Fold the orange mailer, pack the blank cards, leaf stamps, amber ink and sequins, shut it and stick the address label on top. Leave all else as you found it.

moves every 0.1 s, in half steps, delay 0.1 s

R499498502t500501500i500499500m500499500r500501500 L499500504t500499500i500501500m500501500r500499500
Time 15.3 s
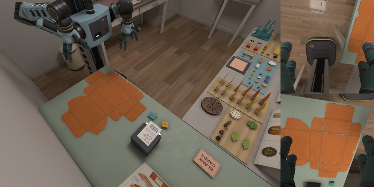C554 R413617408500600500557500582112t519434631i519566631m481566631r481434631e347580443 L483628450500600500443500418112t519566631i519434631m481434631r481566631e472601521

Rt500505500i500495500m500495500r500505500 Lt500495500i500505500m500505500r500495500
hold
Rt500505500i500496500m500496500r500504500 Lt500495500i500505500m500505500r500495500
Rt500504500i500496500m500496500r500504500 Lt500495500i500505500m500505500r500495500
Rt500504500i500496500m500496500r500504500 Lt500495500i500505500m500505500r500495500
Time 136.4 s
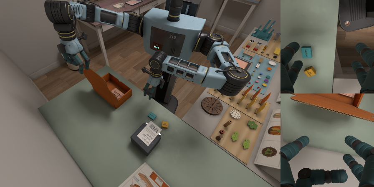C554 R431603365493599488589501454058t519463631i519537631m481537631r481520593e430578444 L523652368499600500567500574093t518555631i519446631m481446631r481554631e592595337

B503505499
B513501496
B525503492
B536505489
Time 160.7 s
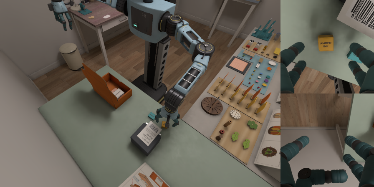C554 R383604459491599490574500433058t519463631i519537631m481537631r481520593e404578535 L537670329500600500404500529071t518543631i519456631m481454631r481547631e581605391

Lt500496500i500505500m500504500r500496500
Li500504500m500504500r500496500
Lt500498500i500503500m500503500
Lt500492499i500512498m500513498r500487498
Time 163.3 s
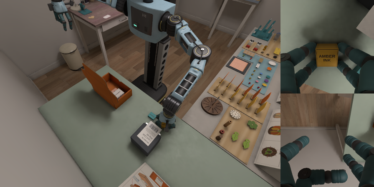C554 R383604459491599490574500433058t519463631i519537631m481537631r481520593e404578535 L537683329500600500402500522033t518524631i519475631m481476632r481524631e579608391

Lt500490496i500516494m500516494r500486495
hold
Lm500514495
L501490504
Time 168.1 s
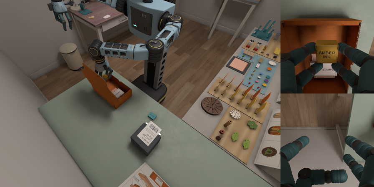C554 R383604460491599490574500433058t519463631i519537631m481537631r481520593e404578535 L444660401500600500568500574031t519523631i519476631m481485629r481516629e520603395

L499606498
L502596501t500494499i501511497m500502500r500498500
L502574501t500492498i501513496m500503499r500496499
L504546501t500491497i501515495m500505498r500495498
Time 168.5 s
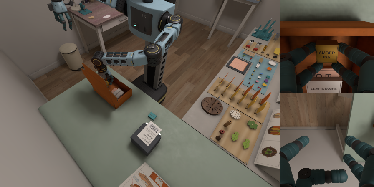C554 R383604460491599490574500433058t519463631i519537631m481537631r481520593e404578535 L443678401501600500568499574031t519523631i519476631m481485629r481515629e519610396

L504522501t500490497i501516495m500506498r500494498
Lt500494498i501511497m500499500r500501500
Lt500495499i501509498m500496502r500504502
Li501509498
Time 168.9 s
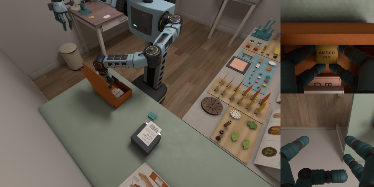C554 R383604460491599490574500433058t519463631i519537631m481537631r481520593e404578535 L443682401500600500568500574031t519523631i519476631m481489628r481512628e519613397

L502500499i501509498m500497501
Lt500494499i501511497m500500499r500500499
Lt500492498i501513496m500503498r500498498
Lt500496499i501506498m500501499r500499499
Lt500500499i500499500m500499501r500501501
Lt500502500i500497500m500496501r500504501
Lt500504500i500496500m500494501r500506501
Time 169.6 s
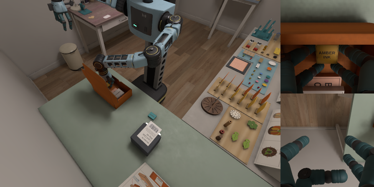C554 R383604460491599490574500433058t519463631i519537631m481537631r481520593e404578535 L443682401500600500568500574032t519524631i519475631m481487628r481514628e519613397

Lt500510500i500491500m500485501r500514501
Lt500509500m500486502r500514502
Lt500504500i500496500m500488501
Lm500493501r500507501
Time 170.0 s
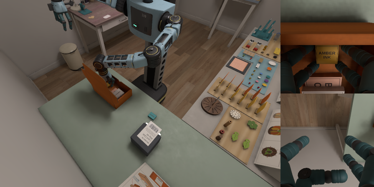C554 R383604460491599490574500433058t519463631i519537631m481537631r481520593e404578535 L443682401500600500568500574048t519532631i519468631m481475630r481525630e519613397

Li500501500
hold
L502474501
L502430501
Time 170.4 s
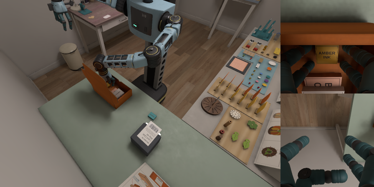C554 R383604460491599490574500433058t519463631i519537631m481537631r481520593e404578535 L443682401500600500568500574049t519532631i519467631m481469631r481531631e519613397

L506392498
L511374495500498500500
L530392481500486500500
L559428458500464500500
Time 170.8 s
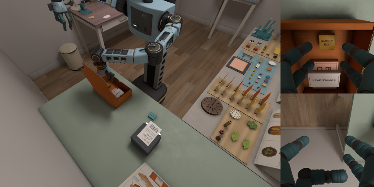C554 R383604460491599490574500433058t519463631i519537631m481537631r481520593e404578535 L444667401500600500567500574048t519532631i519468631m481469631r481532631e521606395

L586466437500446500500
L603488426502436499500
L609496422502432499500
L610500422501432498500
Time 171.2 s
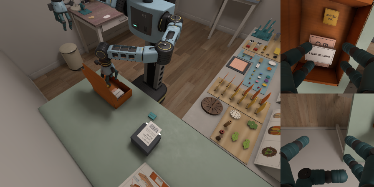C554 R383604460491599490574500433058t519463631i519537631m481537631r481520593e404578535 L456657391499600500545501589048t519532631i519468631m481469631r481532631e533603389

L610500420499432498500
L610500420499432498500e598496492
L608498420500432500500e593490498
L609498422500434500500e587494504
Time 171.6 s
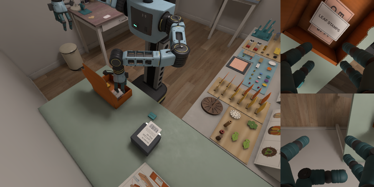C554 R383604460491599490574500433058t519463631i519537631m481537631r481520593e404578535 L475657377500600500505500600048t519532631i519468631m481469631r481532631e552603386

L609498422499434498500
L609498422499434498500
L607498423499434498500
L607498423499434498500
